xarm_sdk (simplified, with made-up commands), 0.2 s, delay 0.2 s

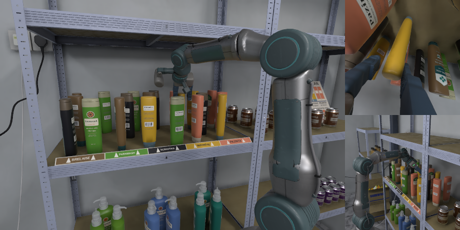R 589 124 1211, 67 -13 -73, 18 98 0, 52. Base. Camera -294 428 1333, 93 -30 -22, -30 -95 1
arm.set_servo_cartesian([589.4, 124.4, 1210.8, -179.9, 43.2, 169.6])
arm.set_gripper_position(496)
base.move(0.0, 0.0, 0.0)

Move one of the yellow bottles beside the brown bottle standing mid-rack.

arm.set_servo_cartesian([589.6, 124.7, 1210.4, -179.8, 42.8, 169.7])
arm.set_gripper_position(118)
base.move(0.0, -0.2, 0.0)
